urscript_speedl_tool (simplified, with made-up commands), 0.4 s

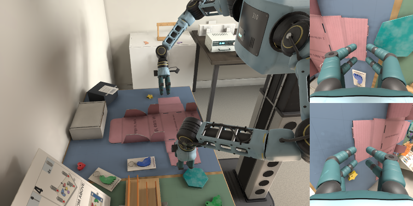R 41 653 998, 6 78 -63, 7 -63 -77, 20, tips 18 -18 131, 19 18 131, -19 18 131, -19 -18 131. L 90 655 539, -2 94 33, 10 33 -94, 20, tips 18 18 131, 19 -18 131, -19 -18 131, -19 18 131. Base. Camera 690, -1 59 81, 100 2 0

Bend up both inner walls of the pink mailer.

right: speedl(in_tool([-0.015, -0.016, 0.032, 0.00, 0.00, 0.00]), a=5)
right: rq_move(208)
right: set_thumb([0.000, 0.000, 0.000])
right: set_index([0.000, 0.000, 0.000])
right: set_middle([0.000, 0.000, 0.000])
right: set_ring([0.000, 0.000, 0.000])
left: speedl(in_tool([-0.018, 0.014, 0.029, 0.16, -0.01, 0.01]), a=5)
left: rq_move(208)
left: set_thumb([0.000, 0.000, 0.000])
left: set_index([0.000, 0.000, 0.000])
left: set_middle([0.000, 0.000, 0.000])
left: set_ring([0.000, 0.000, 0.000])
set_base([0.000, 0.000, 0.000])
